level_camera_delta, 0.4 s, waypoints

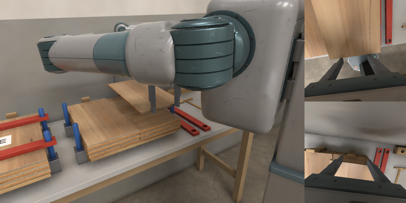R -160 335 1103, -2 100 4, 87 0 49, 96. L 44 338 741, 2 100 -4, 87 0 49, 97. Base. Camera 524, -1 39 92, 100 2 0

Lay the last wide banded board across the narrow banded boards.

R487535485495497498499 L488531507504497503499 B500500500
